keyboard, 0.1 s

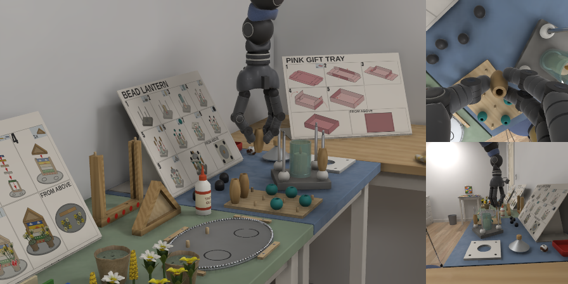R 106 390 1747, -1 100 0, 92 1 38, 14, tips 0 -20 176, 15 17 177, -15 18 178. Base. Camera 538, 0 23 97, 100 2 0

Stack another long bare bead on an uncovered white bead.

> d9 r13 w17 x14
